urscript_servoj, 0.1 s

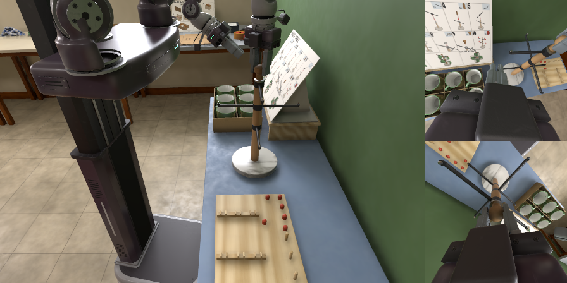R joints -41 35 24 79 1 42 160, 400 110 378, -1 0 -100, -87 49 1, 32. L joints 56 14 53 132 -51 -62 -20, 311 286 369, 77 -9 -63, -11 -99 1, 4. Torso joints 932. Base. Camera 446 -699 686, -20 79 -58, 97 22 -4
servoj([-0.7148, 0.6031, 0.4206, 1.3818, 0.0103, 0.7363, 2.7916]) # right
rq_move(169) # right
servoj([0.9723, 0.2515, 0.9328, 2.3109, -0.8868, -1.0860, -0.3487]) # left
rq_move(244) # left
set_torso([0.932])
set_base([0.000, 0.000, 0.0000])

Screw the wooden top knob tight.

servoj([-0.7154, 0.6057, 0.4194, 1.3773, 0.0073, 0.7429, 2.3758]) # right
rq_move(136) # right
rq_move(236) # left
set_base([0.000, 0.000, 0.0001])
